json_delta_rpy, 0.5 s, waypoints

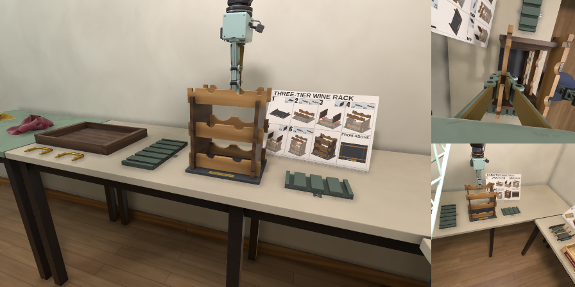R 923 -306 291, 0 0 -100, -100 -1 0, 11. Base. Camera 80 -531 377, 89 32 -33, 34 -94 1

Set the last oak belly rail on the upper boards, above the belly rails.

{"arm": {"position": {"x": 0.1, "y": 0.0, "z": -1.4}, "rotation": {"roll": -0.2, "pitch": 0.0, "yaw": -0.1}, "grip": 0.18}, "base": {"forward": 0.0, "left": 0.2, "turn_left": 0.0}}
